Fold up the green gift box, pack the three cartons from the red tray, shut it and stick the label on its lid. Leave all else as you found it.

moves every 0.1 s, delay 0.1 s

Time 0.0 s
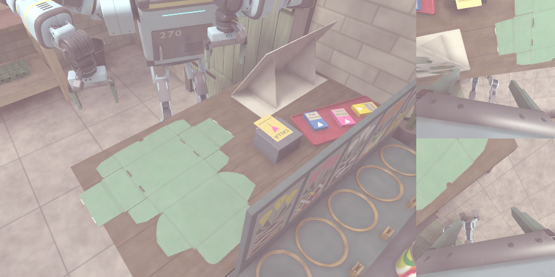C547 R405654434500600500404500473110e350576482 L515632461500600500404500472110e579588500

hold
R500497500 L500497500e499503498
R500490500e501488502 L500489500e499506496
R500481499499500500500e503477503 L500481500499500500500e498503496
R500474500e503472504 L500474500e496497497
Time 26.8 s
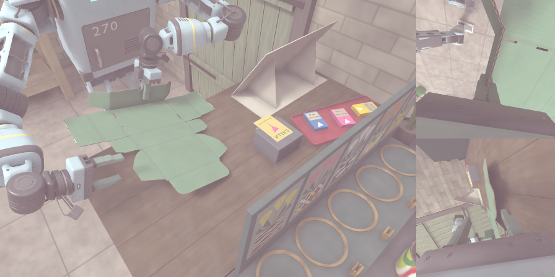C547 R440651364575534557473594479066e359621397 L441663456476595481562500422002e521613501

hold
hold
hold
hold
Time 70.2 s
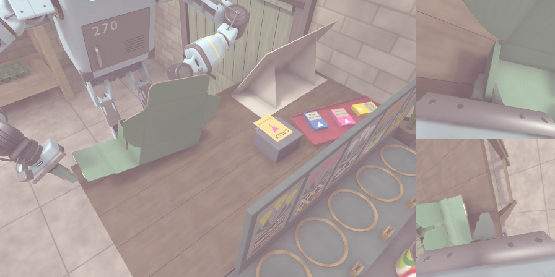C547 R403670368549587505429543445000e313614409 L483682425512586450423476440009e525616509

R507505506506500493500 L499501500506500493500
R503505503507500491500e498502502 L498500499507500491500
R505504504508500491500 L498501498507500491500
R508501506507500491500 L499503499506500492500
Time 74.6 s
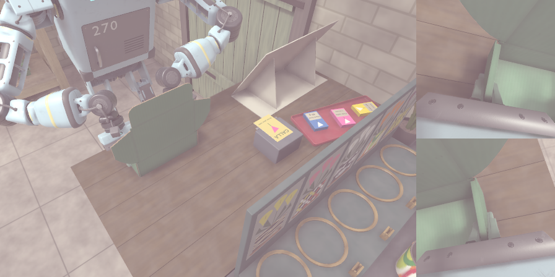C547 R437682391529588462421500439010e344636407 L482683425528589464421500438009e518614498

hold
hold
hold
R499510498499500500490 L500501500
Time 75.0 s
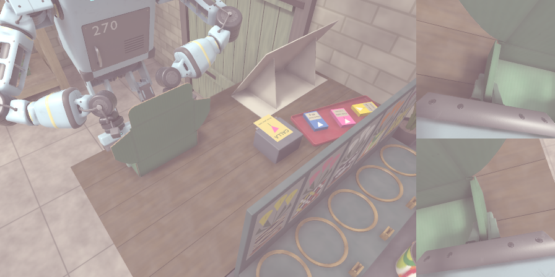C547 R436683391528588463421500439009e344636407 L482683425528589464421500438009e518614497

R500503499 L500499500
R500502499
Re500497498
R500502499500500500500
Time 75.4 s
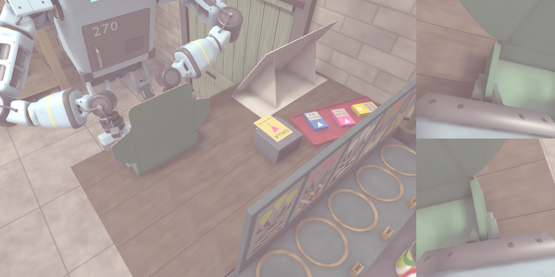C547 R436683391528588463421499439009e344636407 L482683425528589464421500438009e519614498

hold
hold
hold
hold
Le501494498
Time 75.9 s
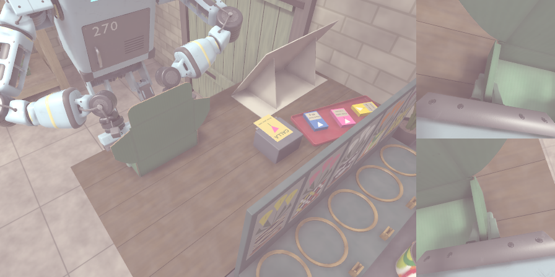C547 R437683391529588462421500439009e344635407 L482682425529589464421501438009e518614498

Le501482493
Le500472489
L500500500e498469487
Le496469486
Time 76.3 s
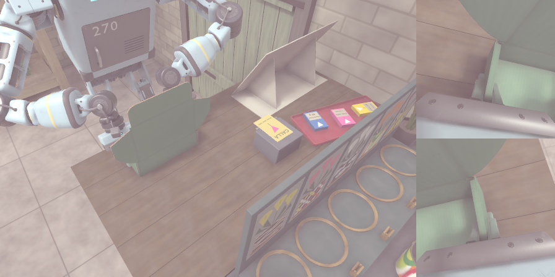C547 R437683391529588462421499439009e344635407 L482682425529589464421500438009e518607495

Le494469486
Le491469486
L501500501e490472487
Le492482491
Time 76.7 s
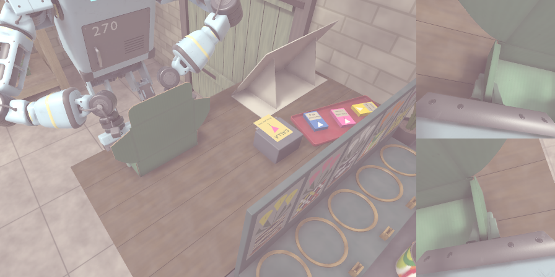C547 R437683391529588462421500439009e344635407 L482682425528589464421500438009e516594489

hold
hold
L501500500
R499502499 B506502499
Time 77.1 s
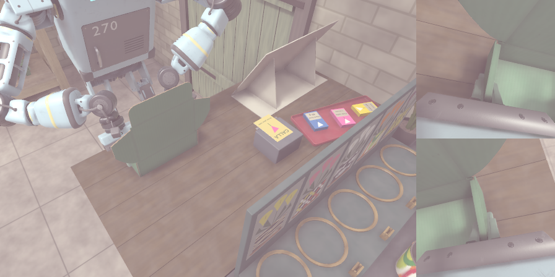C547 R437683391529588463421500439009e344635407 L482682425528589464421500438009e513589486

B517506498
B530510497
B541514495
B550517494
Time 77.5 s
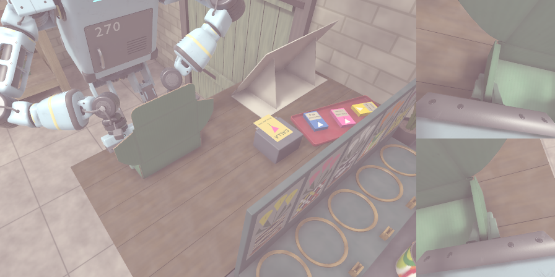C547 R439683389529588462421500439009e349635403 L485682423529588463421500439009e519589482

B556519493
B560520493
B561521492
B559520492
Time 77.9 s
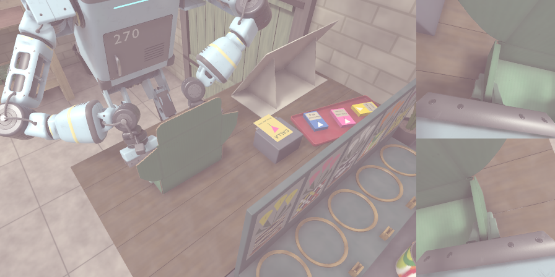C547 R459683373528588462419500441009e367635391 L506682406527589463420500440009e539589466

B554519493
B547516495
B538513496
B527509496
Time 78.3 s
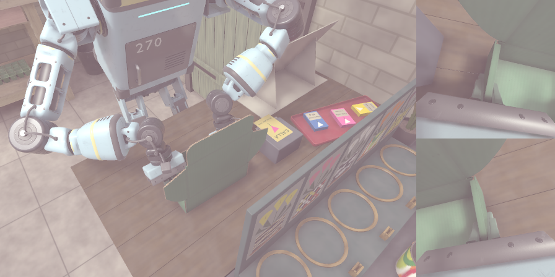C547 R478683358527588462418500442009e385635377 L524682389526589463419500442009e558589449

B515505498
hold
hold
hold
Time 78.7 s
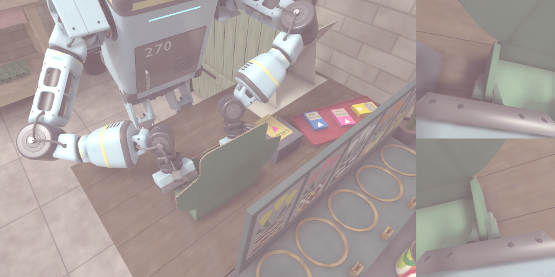C547 R483683352526588461418500443009e391635373 L530682384526589463418500443009e565589444

hold
hold
R500500500500500500500 L500499500500500500527
L500497500
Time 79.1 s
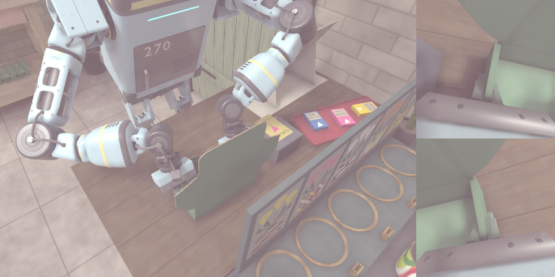C547 R483683353526588461418500443009e391635373 L530682384526589463418500442009e564589444

L499490502
L496483506
L493469511
L494459515
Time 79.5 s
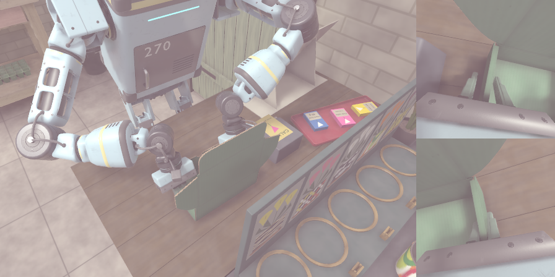C547 R483683353527588461418500443009e391635373 L529678385526589462418500442036e565586445

L504459520
L518467524501500500532
L532480525503502501500
L542491524505504502500e529484539
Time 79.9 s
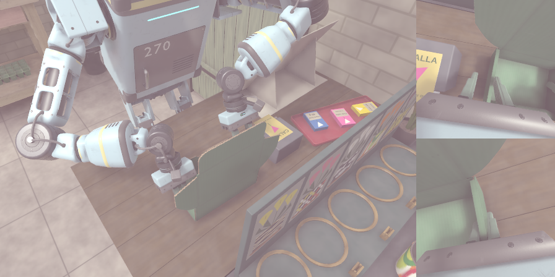C547 R483683353527588461418500443009e391635373 L530663392526589462418500443036e572574451

L547498524506506502500e528489542
L547499524506506502500
L547499524506505502500e526503548
L546498523506506502500e522508547
